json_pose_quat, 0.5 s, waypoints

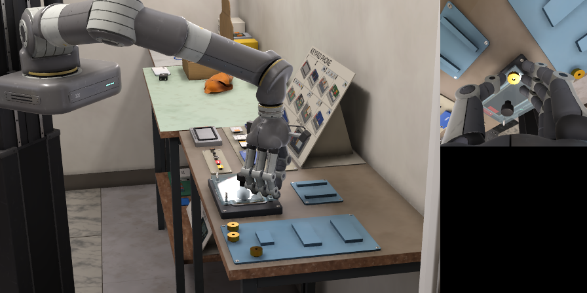R 607 136 862, 0 0 -100, -9 -100 0, 30, tips 0 -28 176, 30 25 178, 0 26 178, -30 25 178. Camera 1349 -1352 1523, -48 81 -32, 86 50 -2
{"arm": {"position": [0.607, 0.136, 0.862], "rotation": [0.001, 0.999, -0.046, 0.001], "gripper": 0.030, "thumb": [0.000, -0.028, 0.176], "index": [0.030, 0.025, 0.178], "middle": [0.000, 0.026, 0.178], "ring": [-0.030, 0.025, 0.178]}}

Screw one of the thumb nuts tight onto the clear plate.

{"arm": {"position": [0.606, 0.136, 0.861], "rotation": [0.001, 0.884, 0.467, -0.001], "index": [0.030, 0.024, 0.178], "middle": [0.000, 0.026, 0.177]}}
